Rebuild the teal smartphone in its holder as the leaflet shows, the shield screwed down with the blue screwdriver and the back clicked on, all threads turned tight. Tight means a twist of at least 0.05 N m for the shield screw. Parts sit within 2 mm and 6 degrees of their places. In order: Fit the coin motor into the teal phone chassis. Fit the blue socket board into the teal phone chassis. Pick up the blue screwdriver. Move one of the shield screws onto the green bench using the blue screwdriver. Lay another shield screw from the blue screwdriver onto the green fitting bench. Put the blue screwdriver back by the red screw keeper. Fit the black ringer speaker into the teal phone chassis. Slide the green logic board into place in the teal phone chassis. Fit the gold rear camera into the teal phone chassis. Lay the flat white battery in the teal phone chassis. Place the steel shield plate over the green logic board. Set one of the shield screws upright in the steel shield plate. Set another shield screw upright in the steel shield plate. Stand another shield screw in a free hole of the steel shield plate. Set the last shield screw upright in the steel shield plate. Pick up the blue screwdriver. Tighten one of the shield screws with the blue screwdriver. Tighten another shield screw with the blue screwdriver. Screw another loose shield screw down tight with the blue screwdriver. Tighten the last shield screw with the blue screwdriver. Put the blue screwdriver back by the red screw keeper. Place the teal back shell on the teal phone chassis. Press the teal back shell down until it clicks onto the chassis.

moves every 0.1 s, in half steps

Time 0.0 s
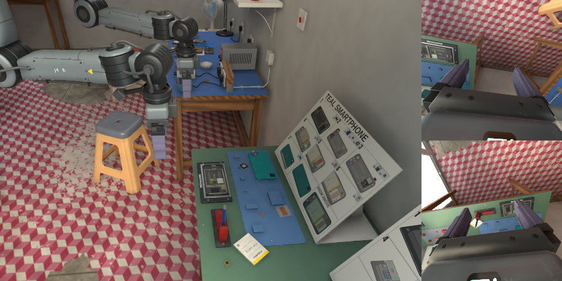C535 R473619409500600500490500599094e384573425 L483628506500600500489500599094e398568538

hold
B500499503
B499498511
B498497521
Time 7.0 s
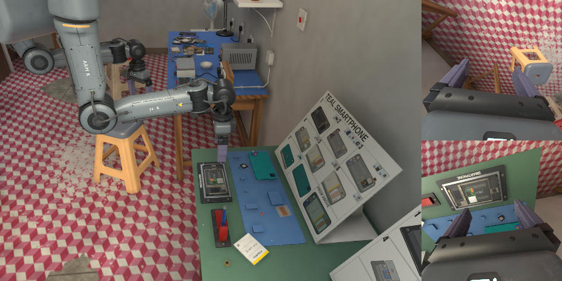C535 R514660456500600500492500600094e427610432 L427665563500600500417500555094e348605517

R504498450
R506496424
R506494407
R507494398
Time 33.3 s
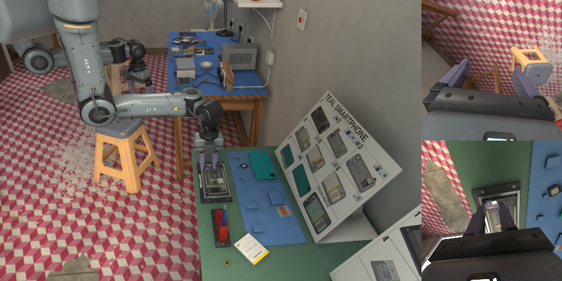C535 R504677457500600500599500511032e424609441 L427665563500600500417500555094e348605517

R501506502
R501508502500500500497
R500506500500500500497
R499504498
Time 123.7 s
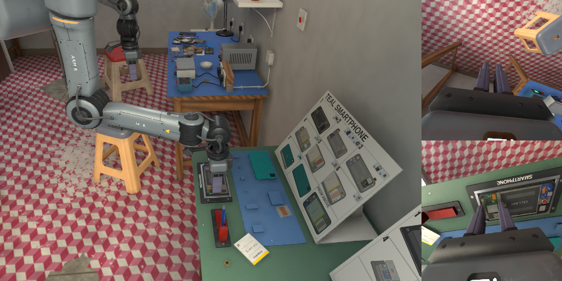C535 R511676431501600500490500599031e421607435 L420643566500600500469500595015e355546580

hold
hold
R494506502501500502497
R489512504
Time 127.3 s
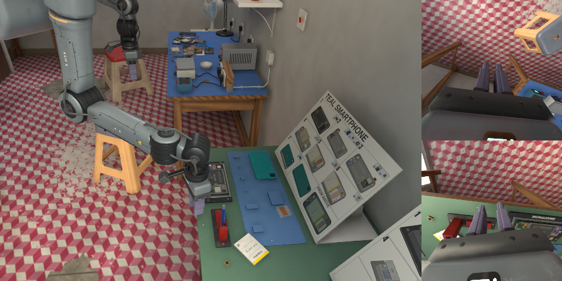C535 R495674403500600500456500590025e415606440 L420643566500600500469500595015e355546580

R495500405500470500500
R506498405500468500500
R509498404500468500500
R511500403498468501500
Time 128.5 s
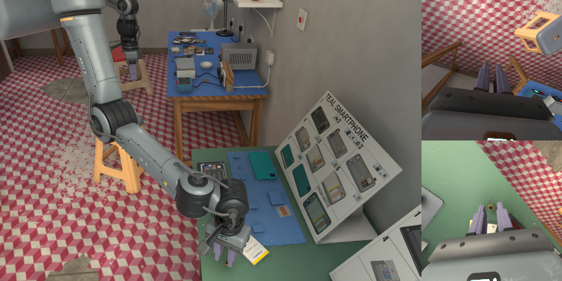C535 R516676365500600500411500546025e445602410 L420643566500600500469500595015e355546580

hold
hold
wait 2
R501498502
hold
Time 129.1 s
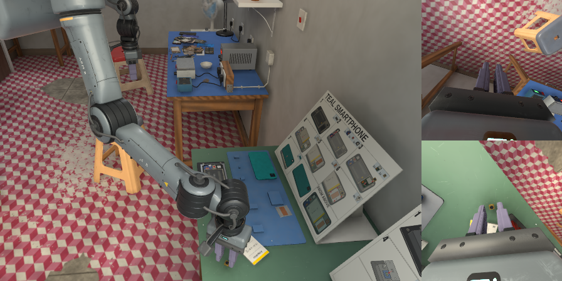C535 R516676365500600500411500546025e445602410 L420643566500600500469500595015e355546580

hold
hold
R499510498
R501522497
R499526498
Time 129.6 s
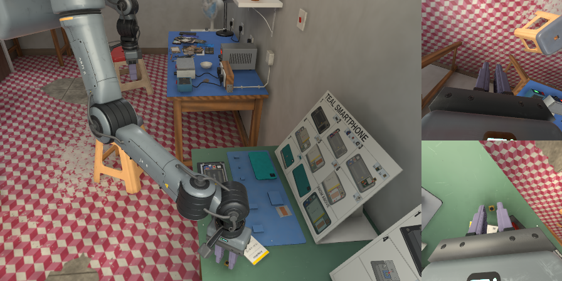C535 R516679365500600500411500546025e445601409 L420643566500600500469500595015e355546580

R499522498
R499512498
hold
hold
R503500501500500500497
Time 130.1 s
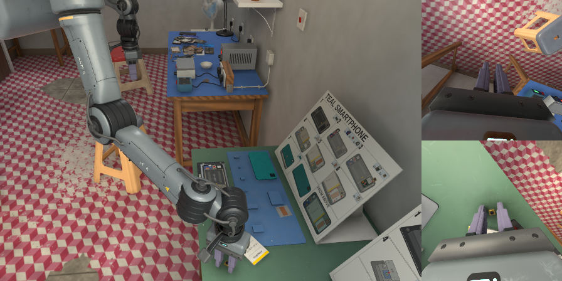C535 R516682365500600500411500546025e445601407 L420643566500600500469500595015e355546580

R500500500500500500496
R500500500
hold
R500500500500500500497
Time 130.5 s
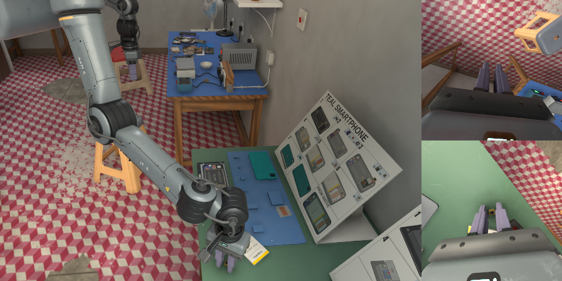C535 R516682365500600500411500546021e445601407 L420643566500600500469500595015e355546580

hold
R500500500500500500497
hold
R500500500500500500497
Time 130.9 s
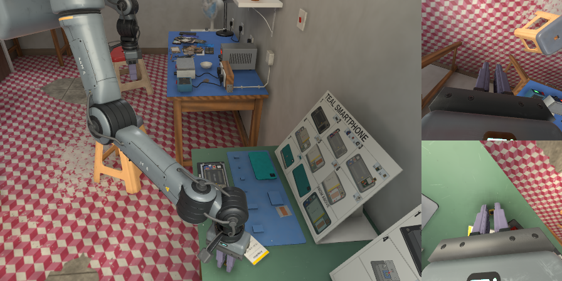C535 R516682365500600500411500546015e445601407 L420643566500600500469500595015e355546580

hold
R500500500500500500497
hold
hold
R500500500500500500496
R500500500500500500509
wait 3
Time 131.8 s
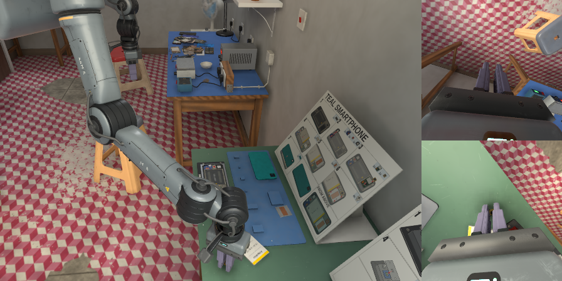C535 R516682365500600500411500546012e445601407 L420643566500600500469500595015e355546580

hold
hold
hold
R503478501
R510460503500502500500
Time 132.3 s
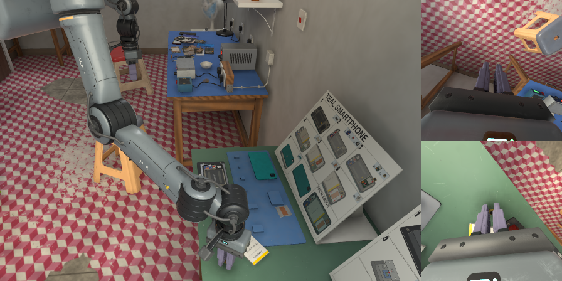C535 R517678365500600500411500546012e445601408 L420643566500600500469500595015e355546580

R533464510501510502500
R559478518501522502500
R579488528498530501500
R581498540498534501500
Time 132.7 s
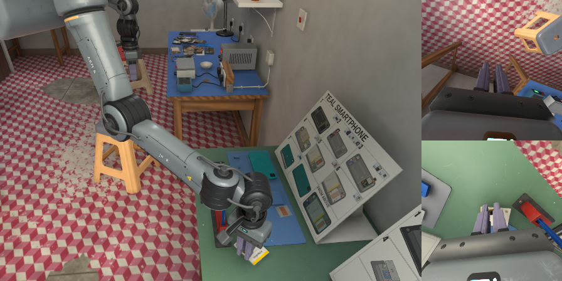C535 R530674370499600500421500562012e453599409 L420643566500600500469500595015e355546580

R552500565499534498500
R518500589499536498500
R493504602500534500500
R489502599500532500500
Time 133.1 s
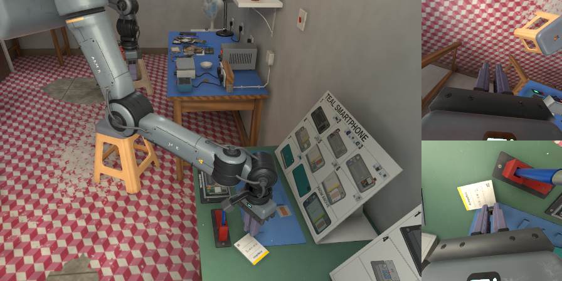C535 R534674389500600499440500580012e453602418 L420643566500600500469500595015e355546580

R489500597502534499500
R482500597502534499500
R468500593500532500500
R456500587500532500500
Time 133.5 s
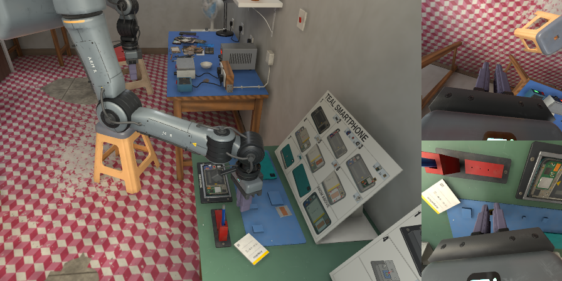C535 R529674410500600500463500593012e443606429 L420643566500600500469500595015e355546580

R448502581501532502500
R446502576501532502500
R453502567500530500500
R463504553500524500500
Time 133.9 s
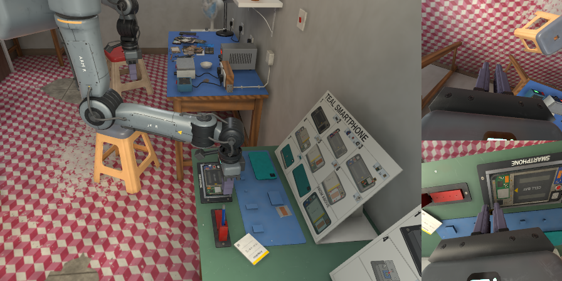C535 R518674426500600500486500599012e430607434 L420643566500600500469500595015e355546580

R477512533500514500500
R489518517
R496512506
R498504501
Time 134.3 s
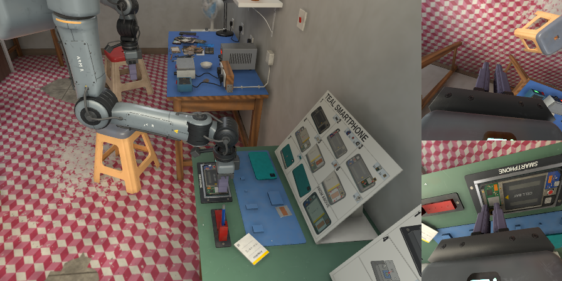C535 R516677430500600500490500599012e426607435 L420643566500600500469500595015e355546580

hold
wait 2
R500506500
R500510500
hold
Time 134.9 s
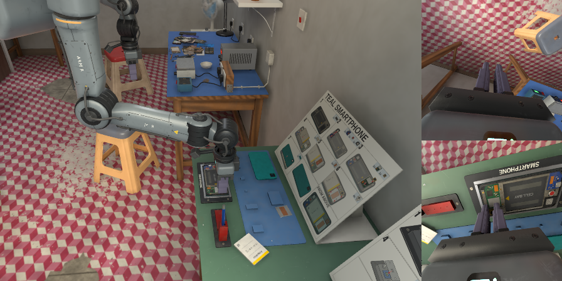C535 R516678430500600500490500599012e427607435 L420643566500600500469500595015e355546580

hold
hold
R502500499
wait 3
R501500502
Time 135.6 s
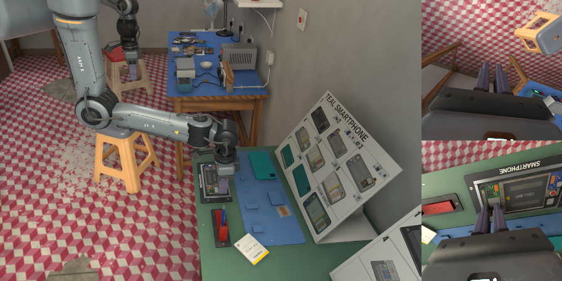C535 R516678430500600500490500599012e427607435 L420643566500600500469500595015e355546580

hold
hold
hold
R500502500
R500504500
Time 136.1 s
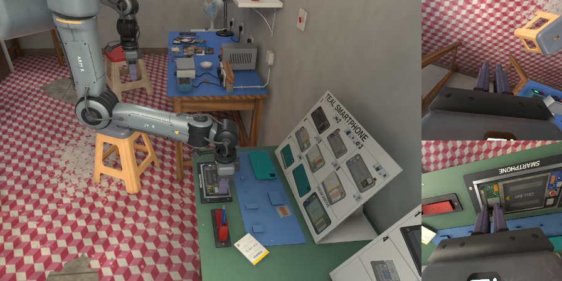C535 R516679430500600500490500599012e427607435 L420643566500600500469500595015e355546580

hold
hold
R498502501500500500510
R498502501500500500507
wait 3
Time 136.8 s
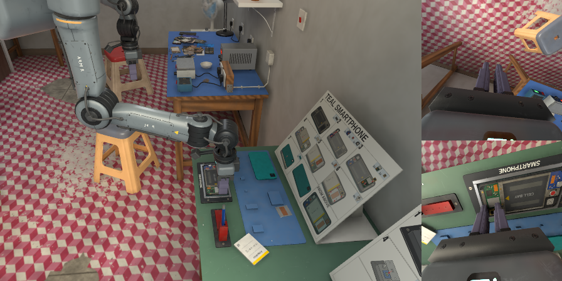C535 R516679430500600500490500599019e427607435 L420643566500600500469500595015e355546580

R500502500
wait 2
R500500500
R500490500
R500480500
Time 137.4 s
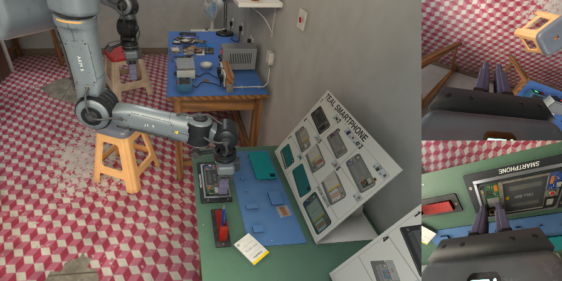C535 R516678430500600500490500599019e427607435 L420643566500600500469500595015e355546580

R500486500
R499496498
hold
hold
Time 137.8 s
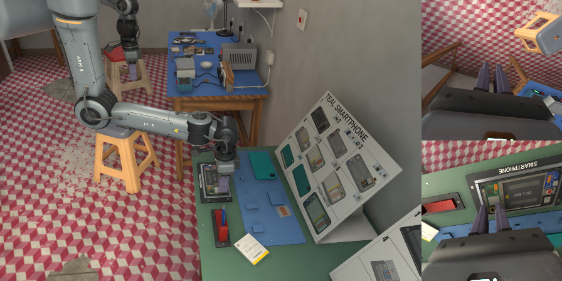C535 R516676430500600500490500599019e426607435 L420643566500600500469500595015e355546580

R501502504500500500497
R503504503500500500497
R503504501
R500502500500500500497
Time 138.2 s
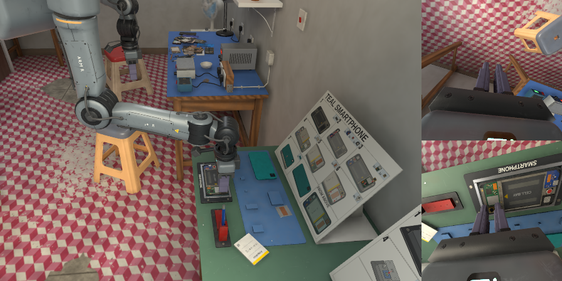C535 R516677430500600500490500599016e427607435 L420643566500600500469500595015e355546580

R500500500500500500497
R500500500500500500497
R500504500500500500497
R500508500500500500497
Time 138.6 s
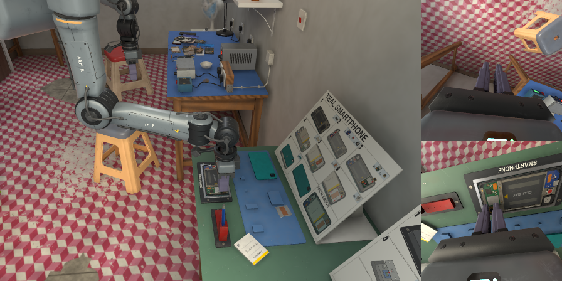C535 R516677430500600500490500599010e427607435 L420643566500600500469500595015e355546580

R500508500500500500497
R498504501
R497504499500500500497
R496504499
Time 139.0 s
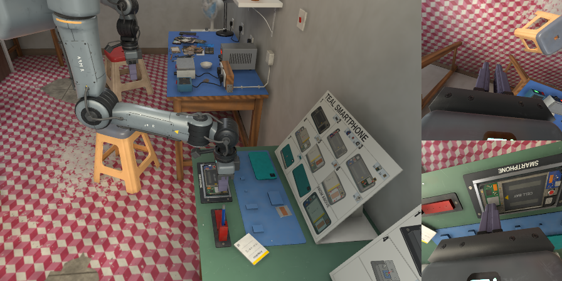C535 R516678430500600500490500599000e427607435 L420643566500600500469500595015e355546580

hold
R494506500
hold
hold
R496492499501500502519
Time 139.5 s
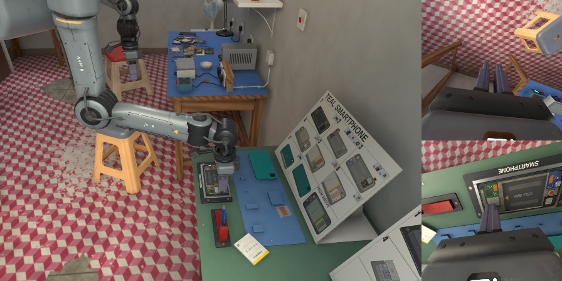C535 R516678430501600500490500599000e426607435 L420643566500600500469500595015e355546580

R498480501
R503482501
hold
hold
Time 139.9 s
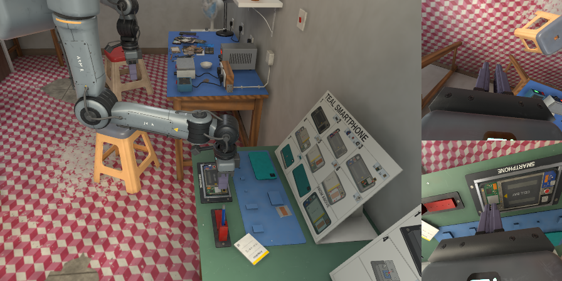C535 R516675430500600500490500599009e426607435 L420643566500600500469500595015e355546580

hold
hold
R501506502500500500497
R499512504500500500497
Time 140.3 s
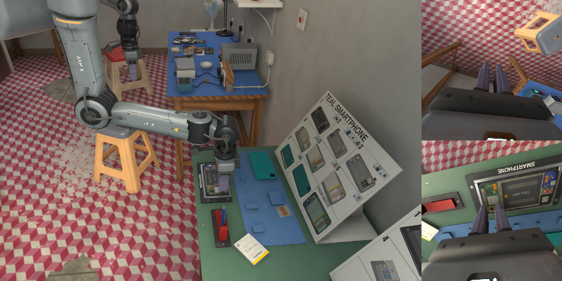C535 R516676430500600500490500599019e426607435 L420643566500600500469500595015e355546580

hold
R500502500500500500497
hold
R500500500500500500497
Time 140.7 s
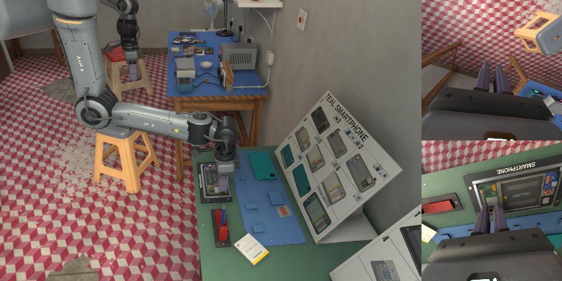C535 R516677431500600500490500599014e426607435 L420643566500600500469500595015e355546580

R500504500
R500508500500500500497
R499508498
R501506497500500500497
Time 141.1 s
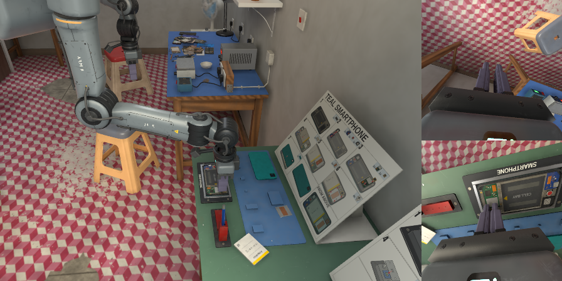C535 R516678431500600500490500599005e427607435 L420643566500600500469500595015e355546580

hold
R501500497
R501502496
hold
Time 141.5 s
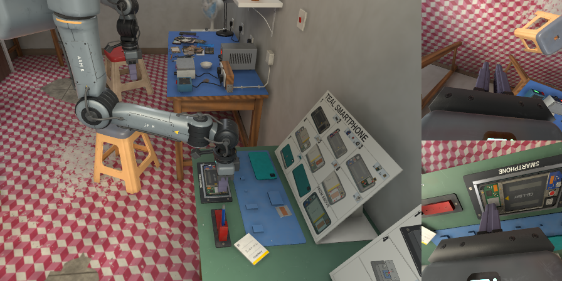C535 R516678430500600500490500599000e427607435 L420643566500600500469500595015e355546580

hold
hold
R503486490500500500540
R509472476500500500540
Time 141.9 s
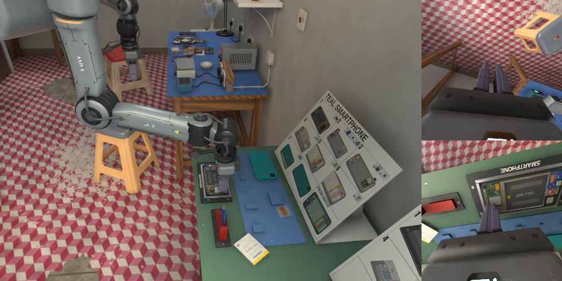C535 R516676428500600500490500599000e427607435 L420643566500600500469500595015e355546580

R520476447500500500540
R528490421500500500540
R534498408500500500540
R535500405500504500540
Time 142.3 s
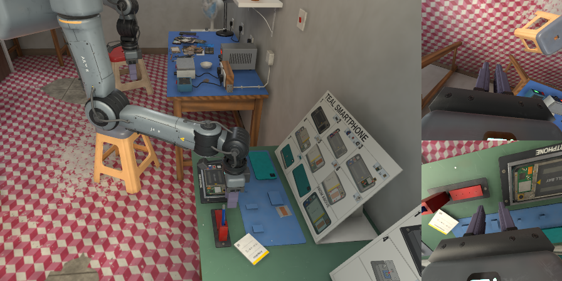C535 R523674411500600500490500600038e434607433 L420643566500600500469500595015e355546580

R534500408500528500540
R533500411500556500500
R532500413500576500500
R530500416498586501500
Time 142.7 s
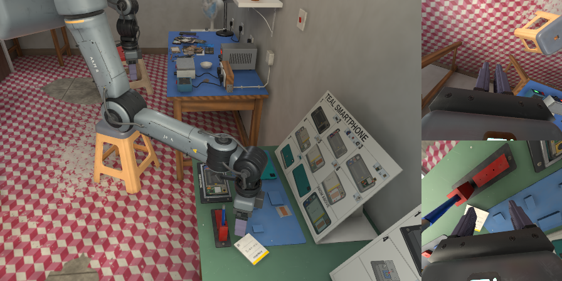C535 R530674391500600501535499594071e447605428 L420643566500600500469500595015e355546580

R527500423498586501500
R524500435498578501500
R516506454498550501500
R508510474499524498500
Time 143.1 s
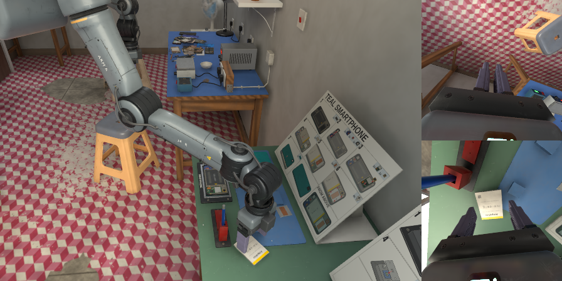C535 R534675378500600501575500566071e458601423 L420643565500600500469500595015e355546580

R503508490
hold
hold
R500500500
hold
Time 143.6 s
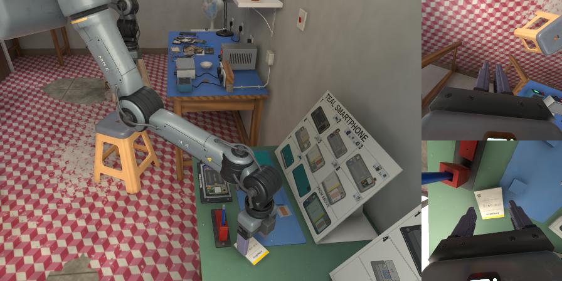C535 R534676378500600500576499565071e459600422 L420643566500600500469500595015e355546580

hold
R499510498
R499522498498502501500
R499524498
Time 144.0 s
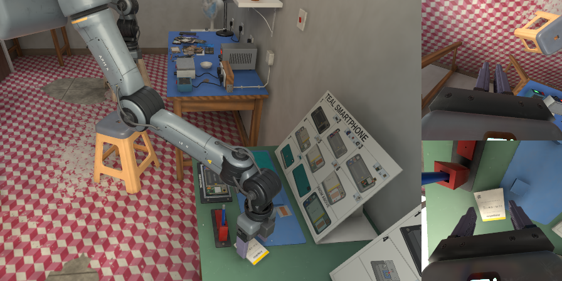C535 R534679377500600500576500564071e460600422 L420643566500600500469500595015e355546580

R500522500
R500514500
hold
hold
R500500500501500502497
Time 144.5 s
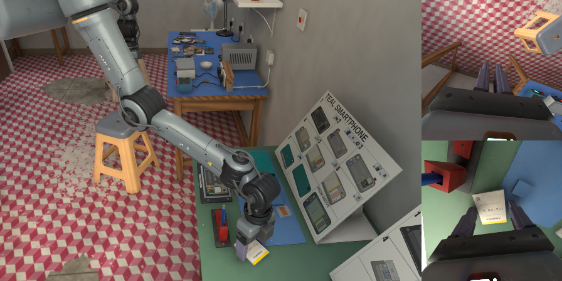C535 R534681377500600500576500564071e461599422 L420643566500600500469500595015e355546580

hold
hold
hold
hold
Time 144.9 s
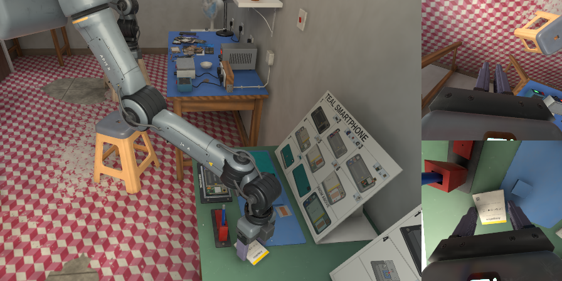C535 R534681377499600500576501564068e461599421 L420643566500600500469500595015e355546580

R499500498500500500497
hold
R500500500500500500497
hold
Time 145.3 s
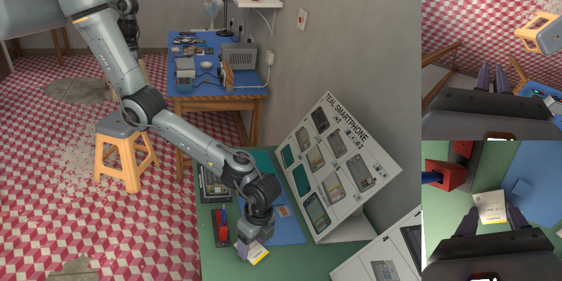C535 R534681377499600500576500564062e461599421 L420643566500600500469500595015e355546580

R500500500500500500497
hold
R500500500500500500497
hold
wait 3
